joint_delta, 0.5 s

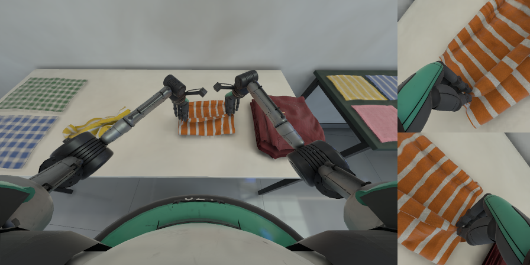R joints 40 19 -33 77 27 -83 19, 549 -154 852, -32 -4 -95, 94 11 -32, 0, tips 14 40 124, 21 50 126, 2 48 125, -13 47 122, -27 49 109. L joints 45 19 -51 80 31 -83 40, 517 69 847, -34 2 -94, -94 5 34, 0, tips 16 -41 125, 23 -53 126, 3 -45 124, -13 -47 122, -28 -49 109. Torso joints 327. Base. Head 0 54. Camera 94 0 1370, 54 0 -84, 0 -100 0

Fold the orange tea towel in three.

R553454487358504527462500t505535481i498477489m502491495r500500500l500501500 L522460501390520527457500t503464481i496523489m501505496r500500500l500499500 B500500500
